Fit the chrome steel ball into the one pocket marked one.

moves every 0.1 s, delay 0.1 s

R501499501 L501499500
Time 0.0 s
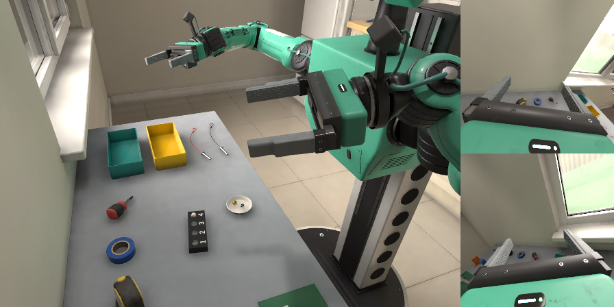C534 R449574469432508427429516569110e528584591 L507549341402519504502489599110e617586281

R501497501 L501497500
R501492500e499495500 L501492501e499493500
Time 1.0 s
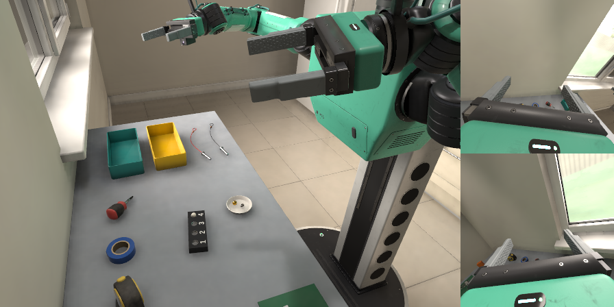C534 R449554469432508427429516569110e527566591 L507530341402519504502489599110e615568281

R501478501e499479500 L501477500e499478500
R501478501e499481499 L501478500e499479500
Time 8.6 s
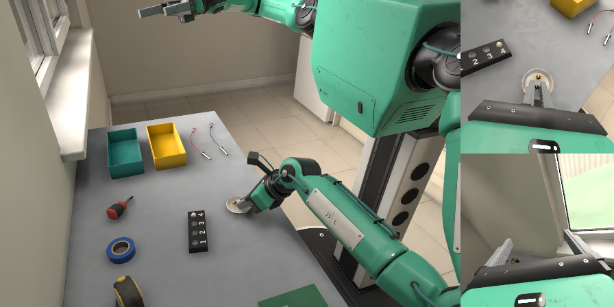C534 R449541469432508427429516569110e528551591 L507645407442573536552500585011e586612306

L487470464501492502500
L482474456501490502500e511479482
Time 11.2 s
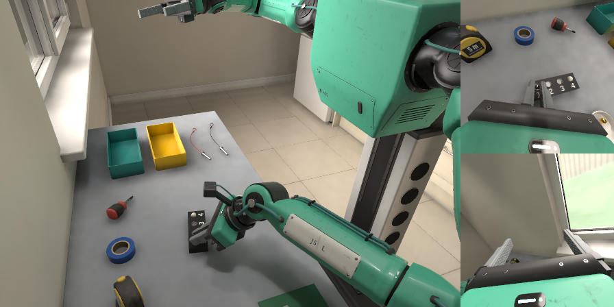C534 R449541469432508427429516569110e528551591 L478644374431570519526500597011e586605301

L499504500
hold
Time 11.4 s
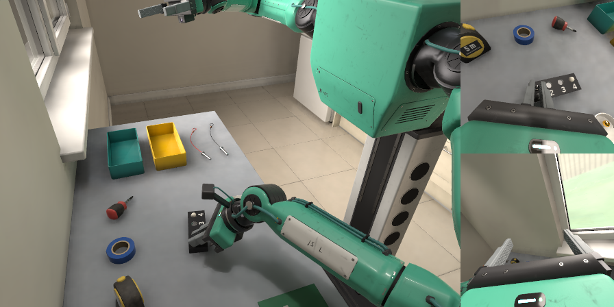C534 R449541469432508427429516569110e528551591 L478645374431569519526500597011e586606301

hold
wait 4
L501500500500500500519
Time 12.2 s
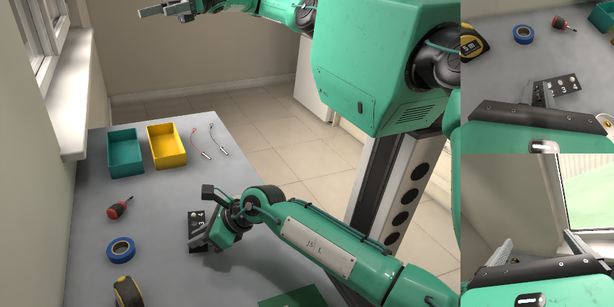C534 R449541469432508427429516569110e528551591 L478645374431569519526500597030e586606301

hold
L502496499
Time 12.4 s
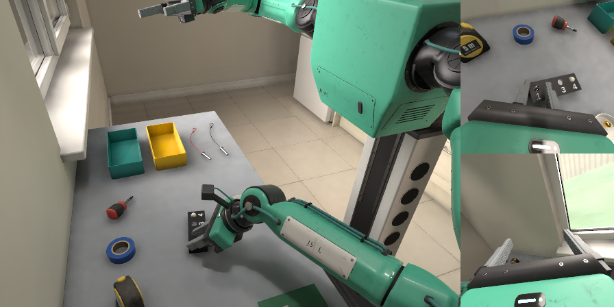C534 R449541469432508427429516569110e528551591 L478645374431569519526500597030e586606301

L503489499
L507479498
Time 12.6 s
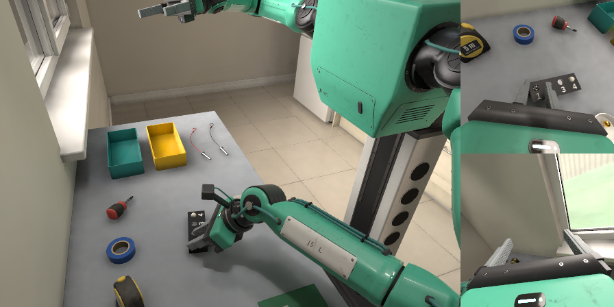C534 R449541469432508427429516569110e528551591 L478643374431570519526500597030e586605301

L511471497e505490492
L516465495
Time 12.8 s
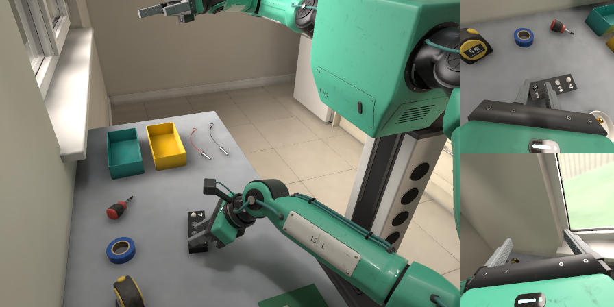C534 R449541469432508427429516569110e528551591 L480638374431570519526500597030e587603299

L520461495
L522461493
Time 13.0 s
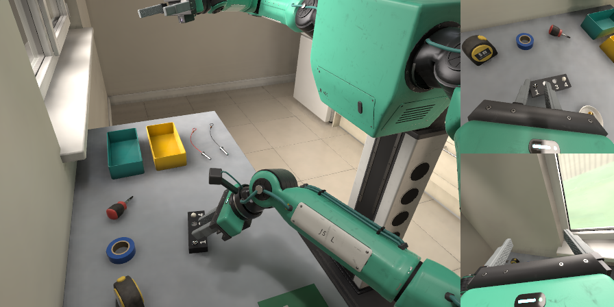C534 R449541469432508427429516569110e528551591 L484630373431569519526500597030e589599296

L521466494
L518474495
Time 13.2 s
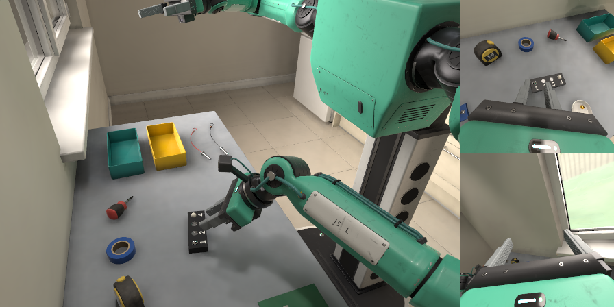C534 R449541469432508427429516569110e528551591 L489623371430569518526500597030e591595293

L513482497
L508489498
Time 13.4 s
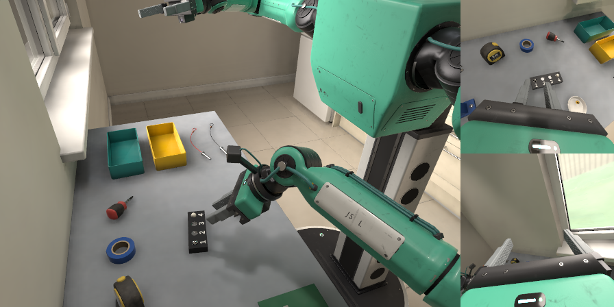C534 R449541469432508427429516569110e528551591 L492619371431569519526500597030e593592292

hold
hold
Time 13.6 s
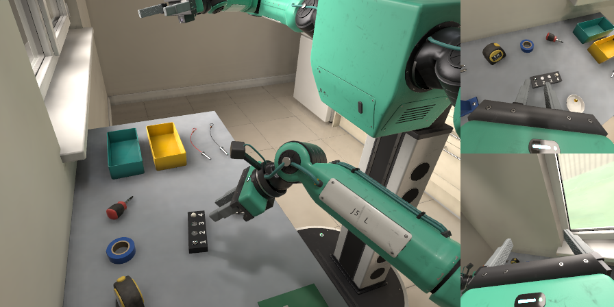C534 R449541469432508427429516569110e528551591 L493618370431570519526500597030e593591291

L501499500
hold
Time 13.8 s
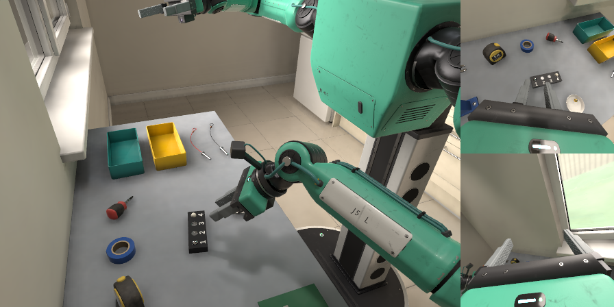C534 R449541469432508427429516569110e528551591 L493618370431570519526500597030e593591291

hold
hold
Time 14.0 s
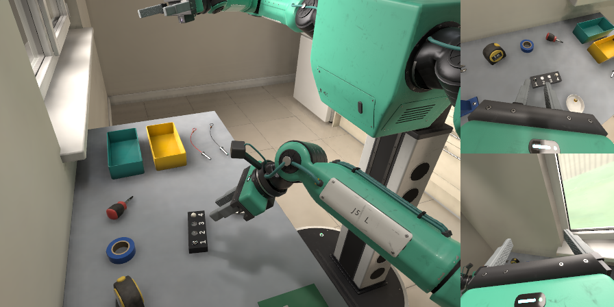C534 R449541469432508427429516569110e528551591 L493618370431570519526500597030e593591291

hold
hold
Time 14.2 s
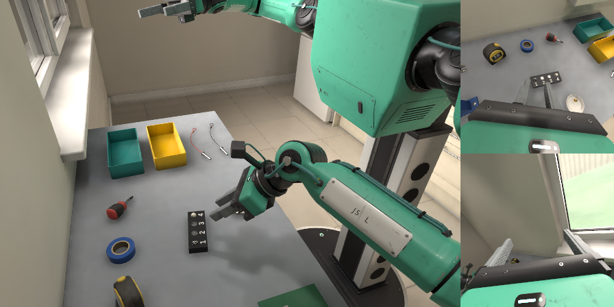C534 R449541469432508427429516569110e528551591 L493618370431570519526500597030e593591291

hold
hold
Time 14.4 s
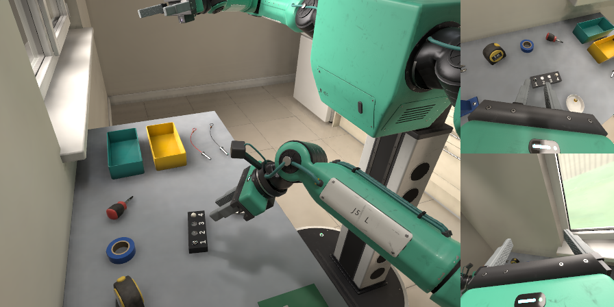C534 R449541469432508427429516569110e528551591 L493618370431570519526500597030e593591291

done
